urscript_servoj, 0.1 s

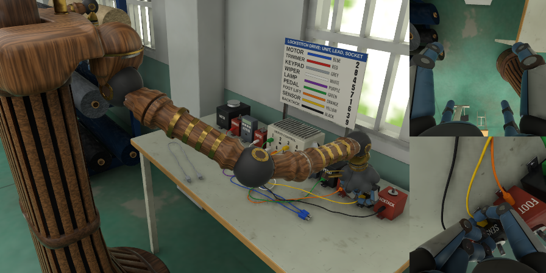R joints 72 67 -84 67 67 -67 -1, 746 -710 838, 34 -3 -94, 94 -8 34, 0, tips 0 33 124, 10 -8 163, -1 -29 69, -9 -7 163. L joints 107 95 -77 115 101 -100 142, 400 649 1162, 0 0 -100, 67 -74 0, 195, tips 0 110 179, 110 0 179, 0 -110 179, -110 0 179. Torso joints 341. Base. Camera -353 -1148 1640, 57 69 -45, 76 -64 -2
servoj([1.2634, 1.1687, -1.4615, 1.1686, 1.1693, -1.1637, -0.0231]) # right
rq_move(255) # right
set_thumb([0.000, 0.033, 0.124]) # right
set_index([0.010, -0.008, 0.163]) # right
set_middle([-0.001, -0.029, 0.069]) # right
set_ring([-0.009, -0.007, 0.163]) # right
servoj([1.8644, 1.6596, -1.3370, 2.0080, 1.7553, -1.7395, 2.4771]) # left
rq_move(0) # left
set_thumb([0.000, 0.110, 0.179]) # left
set_index([0.110, 0.000, 0.179]) # left
set_middle([0.000, -0.110, 0.179]) # left
set_ring([-0.110, 0.000, 0.179]) # left
set_torso([0.341])
set_base([0.000, 0.000, 0.0000])

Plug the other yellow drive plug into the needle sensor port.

servoj([1.2775, 1.1664, -1.4691, 1.1870, 1.1677, -1.1616, -0.0196]) # right
set_thumb([0.000, 0.033, 0.123]) # right
set_index([0.005, -0.007, 0.160]) # right
set_middle([0.001, -0.026, 0.059]) # right
set_ring([-0.003, -0.006, 0.159]) # right
servoj([1.8659, 1.6589, -1.3369, 2.0093, 1.7550, -1.7392, 2.4767]) # left
set_base([0.000, 0.000, 0.0001])
